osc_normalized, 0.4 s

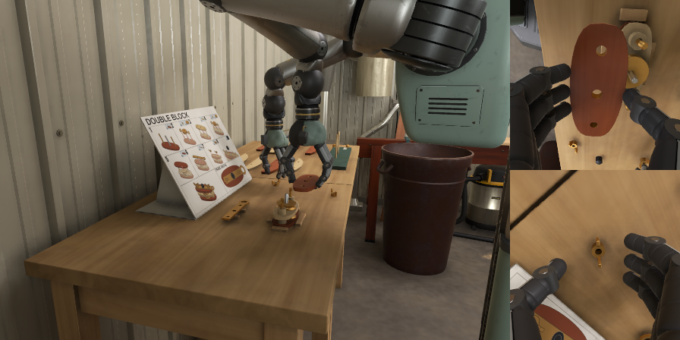R 586 -247 50, -4 1 -100, -96 28 5, 60, tips 0 -40 145, 23 38 147, 0 38 147, -23 38 147. L 354 3 118, -2 -1 -100, 97 23 -2, 55, tips 0 39 145, 23 -33 146, 0 -34 147, -23 -33 147. Base. Camera -8 820 361, 52 -82 -24, -85 -53 0

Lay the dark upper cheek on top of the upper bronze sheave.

[-0.001, 0.010, -0.003, 0.000, 0.000, 0.000, 0.04, 0.000, 0.000, 0.000, 0.000, 0.000, 0.000, 0.000, 0.000, 0.000, 0.000, 0.000, 0.000, 0.002, 0.016, -0.006, 0.000, 0.000, 0.000, 0.37, 0.000, 0.000, 0.000, 0.000, 0.000, 0.000, 0.000, 0.000, 0.000, 0.000, 0.000, 0.000, 0.000, 0.000, 0.000]
